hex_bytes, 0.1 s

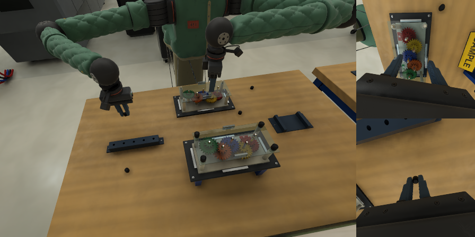R -256 516 440, 0 100 -1, -99 0 -15, 15. L 119 454 537, 0 100 0, -10 0 -100, 62. Camera 587, -4 79 61, 100 5 0

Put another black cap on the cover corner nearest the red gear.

7A87017B2800800800FFF86281C80F7FA8098E2B6A
